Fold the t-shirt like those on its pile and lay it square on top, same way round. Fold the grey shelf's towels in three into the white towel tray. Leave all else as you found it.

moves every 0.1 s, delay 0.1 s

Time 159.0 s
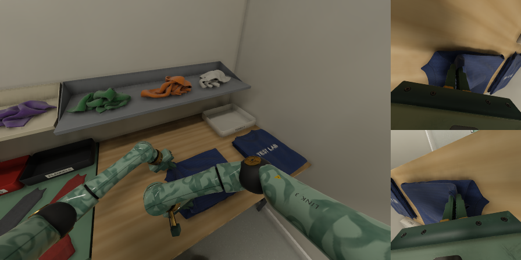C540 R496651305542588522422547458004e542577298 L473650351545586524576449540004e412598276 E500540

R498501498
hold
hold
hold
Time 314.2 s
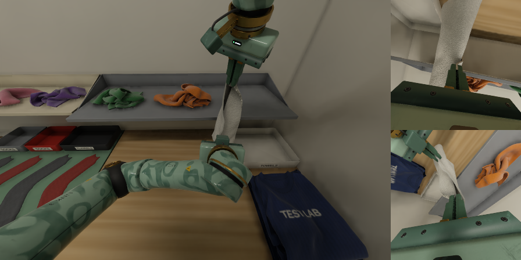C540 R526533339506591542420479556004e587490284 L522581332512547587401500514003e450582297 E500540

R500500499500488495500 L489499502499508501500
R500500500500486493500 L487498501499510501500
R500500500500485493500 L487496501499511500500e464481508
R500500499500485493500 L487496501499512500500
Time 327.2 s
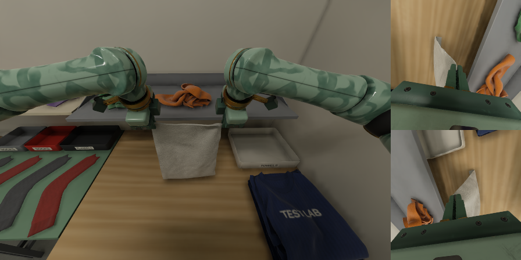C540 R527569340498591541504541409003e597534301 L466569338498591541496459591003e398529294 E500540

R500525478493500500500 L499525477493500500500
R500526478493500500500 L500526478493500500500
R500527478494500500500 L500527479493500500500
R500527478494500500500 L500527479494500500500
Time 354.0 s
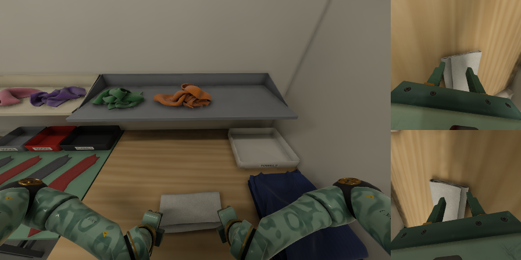C540 R528645291493589545538545419050e601583285 L467645288500589546525455586050e399581283 E500540

R499497502502485495500 L500497501501515506500
R499497502503485495500 L501498501502515505500
R499498503503485495500 L501498502502515505500
R499498504503485495500 L500499503502515505500
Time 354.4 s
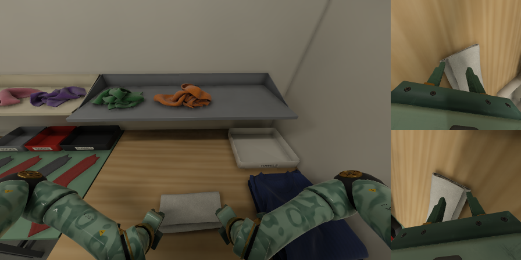C540 R528644292490588546559543431050e601579288 L467644288504588547547457577050e399577285 E500540

R499499504502485495500e499487508 L500499504502515506500
R499499504502485495500e499486508 L501499504502515506500
R499499505503485495500e499487507 L501499504502515505500e499492503
R499499505503485495500 L501498505502515505500e494496498
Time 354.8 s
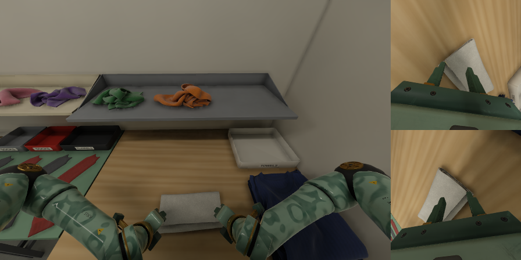C540 R528644294485587547576540449050e601574291 L467644290507587549567460562050e400573288 E500540

R499498505503485495500 L500499505502515505500e492499495
R499498506503485495500 L500499506502515505500e492498495
R499499507503485495500 L500499506502515505500e495494498
R499499507503485495500e503491501 L501499507503515505500e495494499
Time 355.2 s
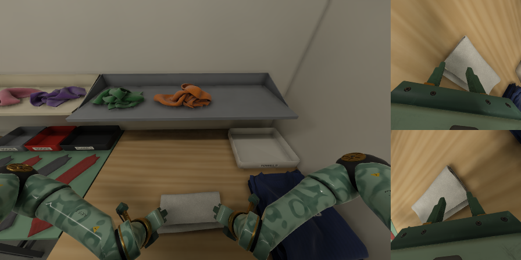C540 R527643297481586547588536469050e600569294 L467643292511586549582464544050e397572287 E500540

R499500507503485495500e506496498 L501499507503515505500e495495498
R499500507502485495500e505494499 L500499507502515506500e495493500
R498499508502485495500e504494500 L500499508502515506500e495493499
R498499508503485495500e505495499 L501499508502515505500e494494498
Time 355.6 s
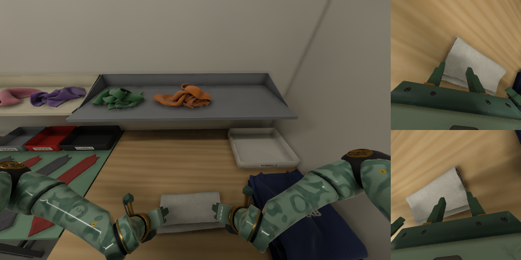C540 R527643300477586546595530492050e602566294 L467643296515586549593470523050e395569286 E500540

R498499509503485495500e504494500 L501499508502515505500e495493500
R499499509503485496500e503494500 L501499509502515505500e496493500
R499499507502488497500e503496499 L500500507502512504500e496496498
R499500504502492497500e503499498 L500499505501508503500e496498497
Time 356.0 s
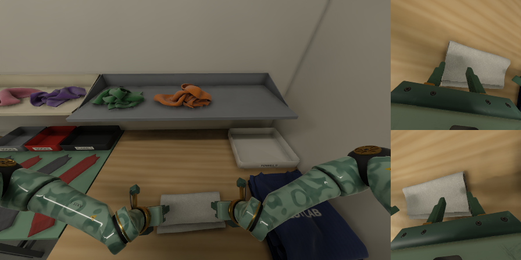C540 R526643304473586544596523514050e603563294 L468643299520586548597477501050e393566286 E500540

L500499502501504501500e498499498
R500500500500499500500
hold
hold
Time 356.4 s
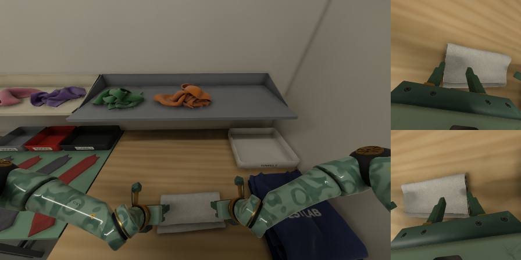C540 R526643305472586543596521519050e604563294 L468643300521585548598479496050e392565285 E500540

L500500499
R499505499e505516494 L501505499e494518490
R499513499e511533487 L501513500499500500500e488536480
R501518499e513542485 L499518500e487545476
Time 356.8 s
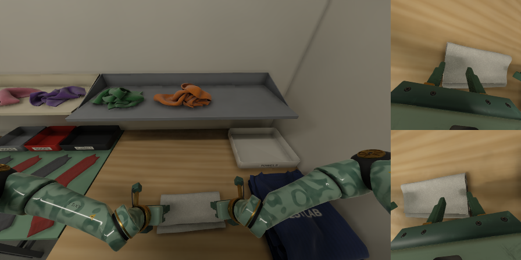C540 R525643304472586543596521519050e605564293 L468643300521586547598479496050e391567284 E500540

R501516500e511539485 L499516500e490542477
R500510500e509532484 L500510500501500500500e493534477
R500502500e506519486 Le496519482
Re502507493 L500499499
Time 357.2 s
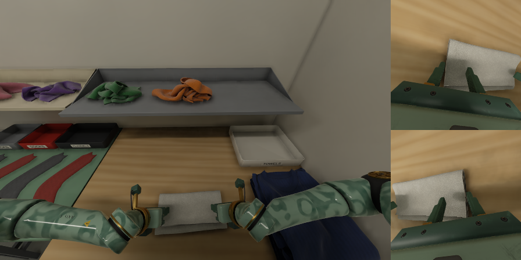C540 R526643302472586543596521519050e610574284 L468643298520586547598479496050e387578271 E500540

hold
hold
hold
R501503500 L500503500
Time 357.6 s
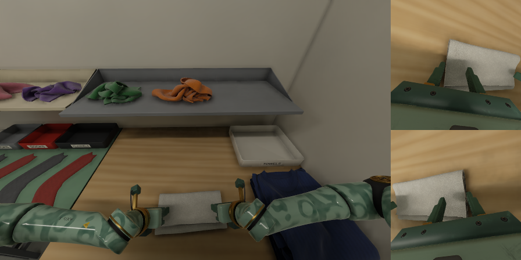C540 R526643302472586544596521519050e610576282 L468643298520586547598479496050e386579269 E500540

R502506501 L500506502
R502508502 L501508503
R501509502 L501510503
R500510502 L501511502
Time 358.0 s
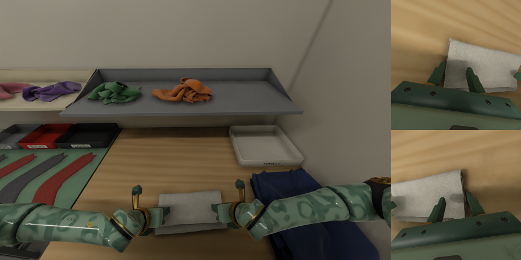C540 R526645303472586544596521519050e610576282 L468646299520586547598479496050e387580270 E500540

R500510502 L501510502
R499508501 L501508502
R499505500 L501506501
R499502500
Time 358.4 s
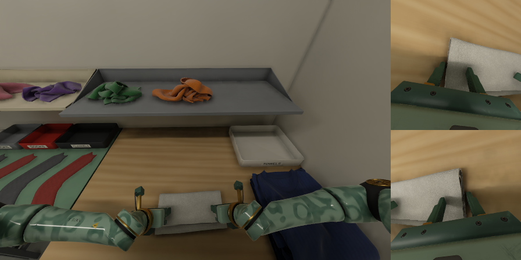C540 R526649304472586543596521519050e610578282 L468650300521586547598479496050e388582270 E500540

hold
hold
R496501500500500500492 L503502499500500499492
R492502499 L506502499
R494501500500500500492 L504502500500500500492
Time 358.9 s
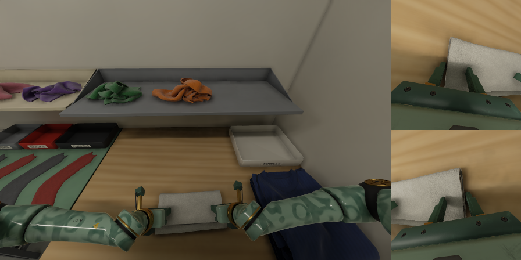C540 R525650304473586544596521519042e609579282 L469650300521586547598479496042e388582270 E500540

hold
R500501501500500501495 L501501501500500499495
hold
hold
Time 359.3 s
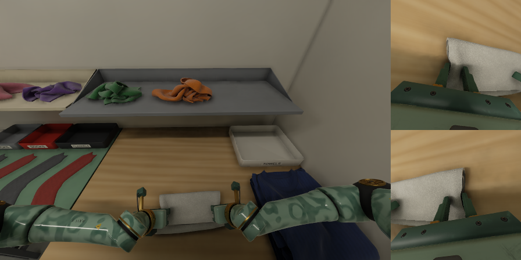C540 R524650304472586544596521519030e607580283 L470651300521586547598479496030e389583270 E500540

hold
hold
R498501500500500499490 L502501501500500500490
R496501500500500499490 L504501501500500500490
R497501500500501500490 L503501501500500501490
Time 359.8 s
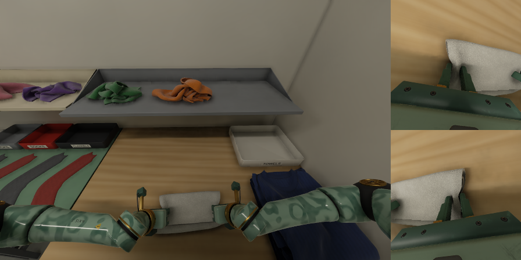C540 R523650304472585544596522519021e607580283 L471651300521585547597478496021e390583270 E500540

R498501500500500500490 L501501500500500501490
R500502500500500499493 L499502500500499500493
R501502500499500499493 L499502500500499500493
R501502500499500500494 L499502500499500501494
